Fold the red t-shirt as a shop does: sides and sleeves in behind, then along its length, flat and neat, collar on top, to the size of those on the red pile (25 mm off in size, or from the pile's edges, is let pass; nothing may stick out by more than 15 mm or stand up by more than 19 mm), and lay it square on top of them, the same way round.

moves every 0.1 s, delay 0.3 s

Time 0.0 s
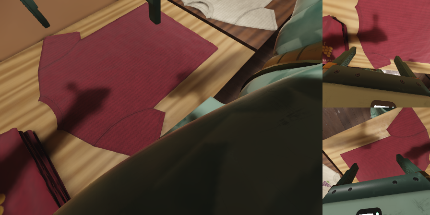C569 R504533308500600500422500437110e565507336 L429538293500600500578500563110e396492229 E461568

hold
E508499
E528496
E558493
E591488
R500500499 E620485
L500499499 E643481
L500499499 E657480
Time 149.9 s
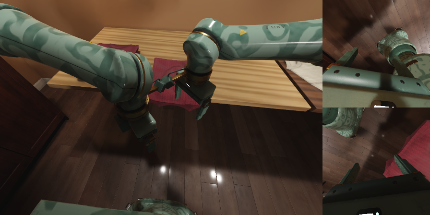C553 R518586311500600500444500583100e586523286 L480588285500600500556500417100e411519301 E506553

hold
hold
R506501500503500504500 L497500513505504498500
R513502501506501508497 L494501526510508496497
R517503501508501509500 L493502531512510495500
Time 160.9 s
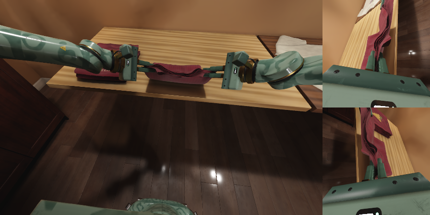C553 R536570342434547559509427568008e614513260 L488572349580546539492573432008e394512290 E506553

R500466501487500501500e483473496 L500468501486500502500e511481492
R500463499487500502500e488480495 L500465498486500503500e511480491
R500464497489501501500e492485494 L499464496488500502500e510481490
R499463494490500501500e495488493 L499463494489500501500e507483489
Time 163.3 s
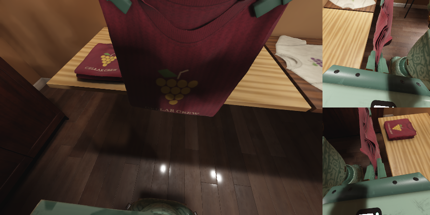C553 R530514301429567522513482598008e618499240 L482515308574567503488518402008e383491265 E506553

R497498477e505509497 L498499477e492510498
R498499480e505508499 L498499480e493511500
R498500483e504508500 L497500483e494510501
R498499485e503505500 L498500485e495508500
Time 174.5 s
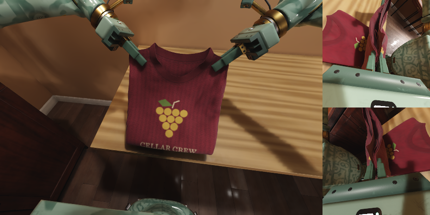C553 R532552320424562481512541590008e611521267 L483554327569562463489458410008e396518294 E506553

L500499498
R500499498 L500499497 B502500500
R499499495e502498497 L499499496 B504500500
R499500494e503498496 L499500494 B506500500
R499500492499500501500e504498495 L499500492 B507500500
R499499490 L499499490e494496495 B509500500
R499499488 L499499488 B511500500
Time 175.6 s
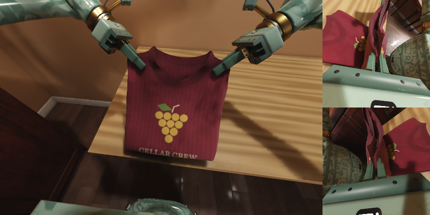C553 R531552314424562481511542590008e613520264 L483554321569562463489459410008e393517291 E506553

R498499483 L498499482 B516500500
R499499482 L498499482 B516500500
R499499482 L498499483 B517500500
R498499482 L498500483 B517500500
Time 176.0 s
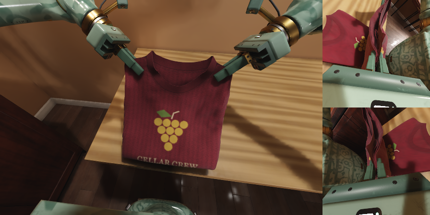C553 R530552308424562481512542590008e616521260 L482554315569562463489459410008e389517288 E506553

R498499483 L498500483 B517500500
R498499484 L498499483 B516500500
R498499484 L499499484 B515500500
R499499485 L499499485 B514500500
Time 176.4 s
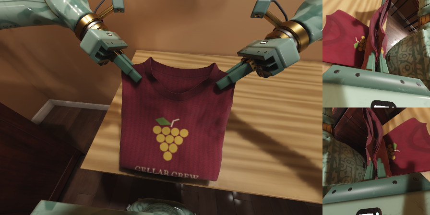C553 R530552301424562481512542590008e619521256 L481554308569562463489458410008e385517285 E506553

R499499486 L498499486 B513500500
R499499488 L498499488 B511500500
R499499490 L499499490 B509500500
R499499491 L499499491 B508500500
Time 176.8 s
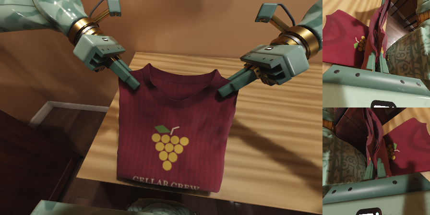C553 R529552295424562481512542590008e621522253 L481554302569562463489458410008e382518283 E506553

R499499493 L499500493 B507500500
R500500495 L499500495 B505500500
R500500497
hold
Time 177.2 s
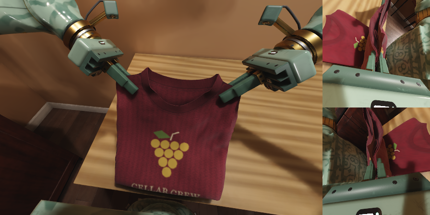C553 R529552291424562481512542590008e623522251 L480553298569562463489458410008e380518281 E506553

hold
hold
hold
hold
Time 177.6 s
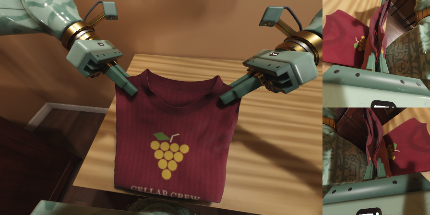C553 R529552290424562481512542590008e623523250 L480553297569562463489458410008e380518281 E506553

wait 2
R500500501 L500500501
R501502506498500500500 L501502506498500500500
R501504512496500500500 L502504512496500501500
R502507516494500501500 L502506516494500501500
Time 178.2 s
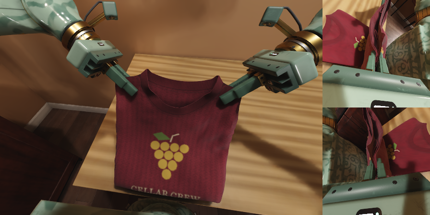C553 R529552290424562481512542590008e623523250 L480554297569562463489458410008e380518281 E506553

R502508517494500501500 L502508517494500501500
R502509516495500501500 L502509516495500501500
R502510515495500500500 L502509515495500501500
R502511514494500500500 L502511514494500501500
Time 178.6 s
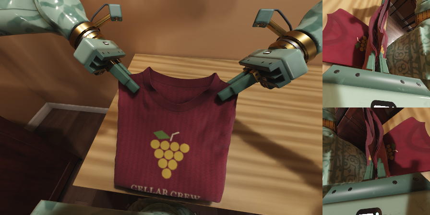C553 R529554294424560478511546588008e621523254 L481555301569560460489454412008e383519284 E506553

R502512514493501501500 L502513514493500501500
R501514514493501501500 L502514514492500501500
R502516514493500501500 L502515514492500501500
R502517513492500501500 L501516514493499500500
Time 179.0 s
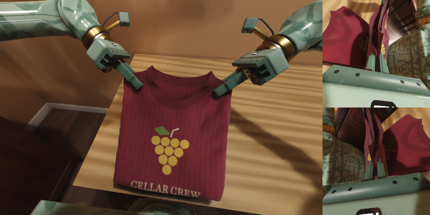C553 R530558301423558473511554584008e618525260 L481560308568558454489446416008e388521289 E506553

R501518513492500501500 L501517513493499500500
R501518512492500500500 L502518512492500501500
R502519512492500501500e487508515 L502519513491500502500
R502520512491500501500 L502519513491500501500
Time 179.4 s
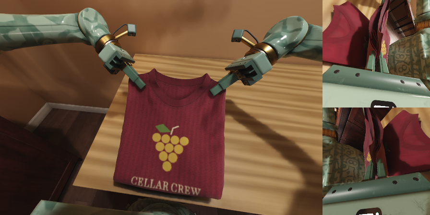C553 R531564307422553467510563577008e614529265 L482566314567553448490437423008e393525294 E506553

R502520512491500501500 L502520512491500501500
R501519510491500501500 L501519511491500501500
R501518509492501501500 L501517509492500501500
R501516507493501500500 L501515507493500501500
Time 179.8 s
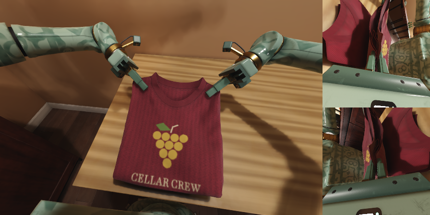C553 R531572313421547460508572569008e609533272 L483574320566547442491428431008e400531299 E506553

R501514506494500500500 L501514506493500501500
R500512504494500500500 L501513505494499501500
R500512504494500501500 L501512504494499501500
R500510503494500501500 L501510503494500501500
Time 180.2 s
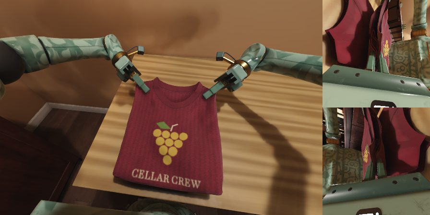C553 R532580317420541455508580559008e603539277 L483582324566541436492420441008e408537302 E506553

R500509502495500501500 L501507502495500501500
R501505500497500500500 L500504501497500500500
R500501499
hold
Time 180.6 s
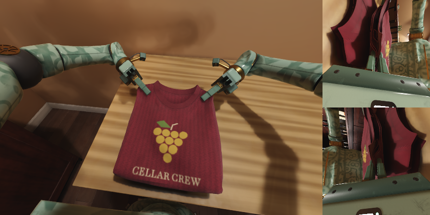C553 R532585319420536452507585552008e598543280 L484587326565535433494415448008e414543304 E506553

hold
L500500499
hold
hold
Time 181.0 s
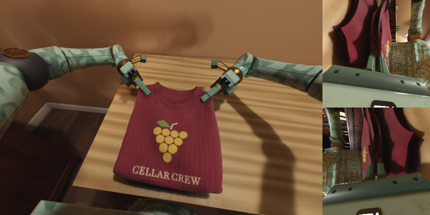C553 R532586319420534451507587550008e597545281 L484588326565534432494413451008e416544304 E506553

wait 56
R500502502499500500500 L500502502499500500500
R501505505498500500500 L500505504
R501508506497500500500 L501507505498500501500
R500507504 L501507504498500501500
R500507503498500500500 L501506502498500500500
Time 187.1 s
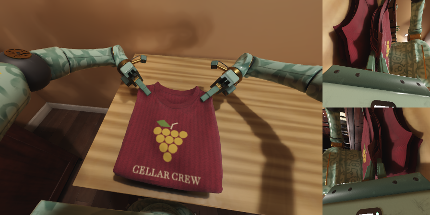C553 R532587320420534451507587549008e597545281 L484589327565533432493413451008e416544304 E506553

R501507502 L500506501
R501507502499500500500 L500507501499500500500
R500506501 L500506500499500500500
R500504500499500500500 L500504500499500500500
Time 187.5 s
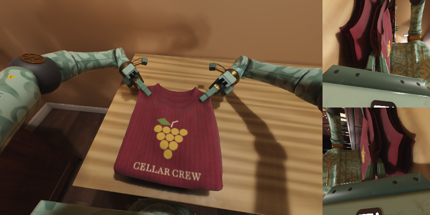C553 R533590322420532449506589546008e592548283 L484592328565532431494412454008e421547305 E506553

R500501500
hold
hold
hold
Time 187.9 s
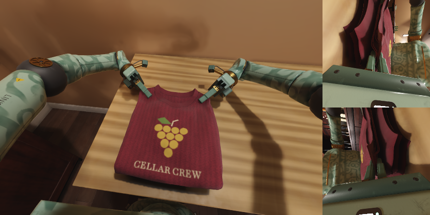C553 R533592323420531449506589545008e590550284 L484594329565531431494411455008e423550305 E506553

hold
hold
R500499500 L500499500
hold
L500500500
R500500500
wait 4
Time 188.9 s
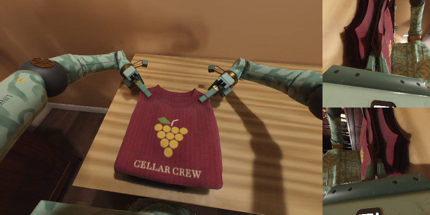C553 R533592323420531449506589545008e590550284 L484594329565531431494411455008e423550305 E506553

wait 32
R500498498 L500498498
R500496497500500500511 L500496498500500500510
R500495497 L499495498
R500496498500500500510 L500496498500500500510
R500497499 L500497498
R500497499 L500497499
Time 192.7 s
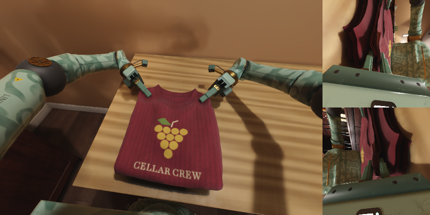C553 R533591323420531449506589545019e591549284 L484593329565531431494411455018e422549305 E506553

R502498500501500500500 L497497500501500500500
R505499500502500500500 L495498501502500500503
R510499500503500500500 L491499503502500500500
R513499500503500500504 L488499504502500500500
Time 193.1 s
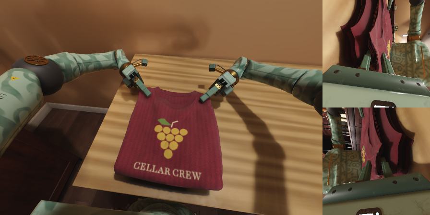C553 R533590322420531449506589545028e592549283 L484592328565531431494411455028e421549305 E506553

R515499501 L486499504502500500500
R515499501502500500500 L485499504503500500500
R515498500 L485498504
R516497499502499499500 L485498503502500500504
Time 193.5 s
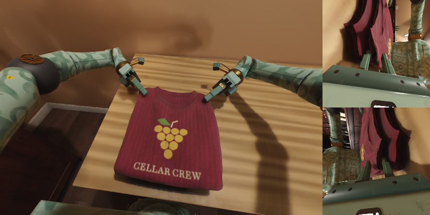C553 R537590323420533450506587548032e593548282 L480592330565533432494412452031e420548305 E506553

R516497499503499499500 L485498503502500499500
R516497499503500500504 L484497503503500499500
R517497499502500500500 L483496503
R517496499502500500500 L483496503502500500500
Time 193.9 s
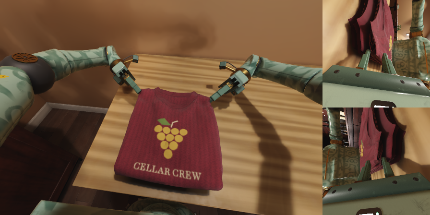C553 R544589323420535451507586551032e595547282 L473591331565535433494414449035e417547304 E506553

R510497499 L489498502
R504499499 L496499500
hold
hold
